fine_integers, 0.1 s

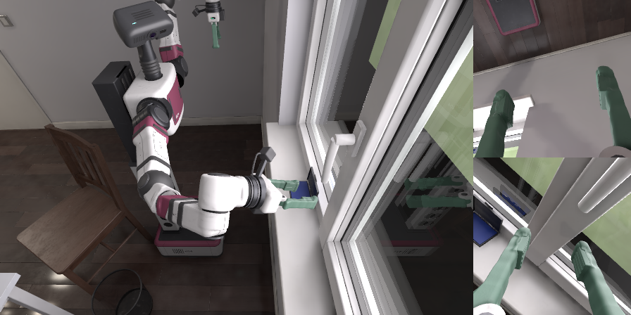R 525 -531 1211, 85 29 -45, 42 -88 24, 52. L 271 287 1271, 0 0 -100, 0 100 0, 100. Camera 413 -874 1675, -6 71 -70, 100 3 -6
52485,-53053,121147,-25338,-7749,-16300,5247,27052,28689,127127,9,31407,5,10000

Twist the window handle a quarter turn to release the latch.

52533,-53944,124987,-25817,-5860,-15254,5247,27068,28752,127112,7,31414,-2,10000
